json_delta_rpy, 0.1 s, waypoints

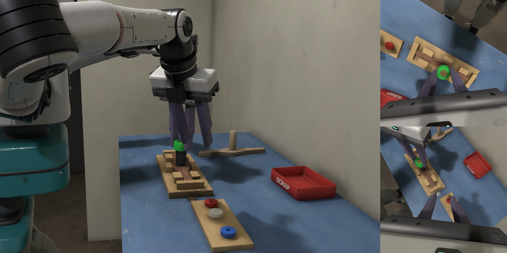R 402 -250 166, 32 30 -90, 68 -74 0, 45. L 435 -48 95, 0 0 -100, -49 87 0, 41. Base. Camera 128 -975 375, 33 92 -23, 94 -33 2

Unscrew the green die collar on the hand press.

{"right": {"position": {"x": -0.1, "y": -0.1, "z": 0.2}, "rotation": {"roll": 0.2, "pitch": -0.2, "yaw": 0.0}}, "left": {"position": {"x": 0.0, "y": -0.3, "z": -0.6}, "rotation": {"roll": 0.0, "pitch": 0.0, "yaw": 26.0}, "grip": 0.24}, "base": {"forward": -0.2, "left": 0.0, "turn_left": 0.0}}
